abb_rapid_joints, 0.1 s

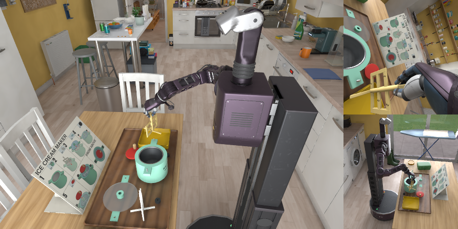R joints 23 70 -39 127 31 -65 25, 445 -287 284, 15 -34 -93, 92 39 0, 6, tips 13 30 105, 20 49 106, 5 48 105, -8 36 49, -18 34 44. Torso joints 810. Base. Camera 164 676 956, 14 -82 -56, -99 -16 -2
MoveAbsJ [23.0,70.2,-39.0,126.9,31.3,-64.5,25.5], vmax, fine, tool0;
g_MoveTo 6.4;
Set_thumb [12.5,29.6,104.8];
Set_index [20.2,48.8,106.1];
Set_middle [5.2,48.3,105.1];
Set_ring [-8.2,35.6,48.7];
Set_little [-18.0,34.5,43.9];
Set_torso [810.1];
Set_base [0.0,0.0,0.0];

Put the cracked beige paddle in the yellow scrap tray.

MoveAbsJ [20.5,72.2,-37.4,120.2,29.8,-62.3,29.6], vmax, fine, tool0;
g_MoveTo 0.0;
Set_thumb [14.6,39.6,101.8];
Set_index [19.2,41.8,103.1];
Set_middle [5.2,45.2,103.2];
Set_ring [-8.9,36.0,48.2];
Set_little [-17.6,33.7,43.7];
Set_base [0.1,0.0,0.0];
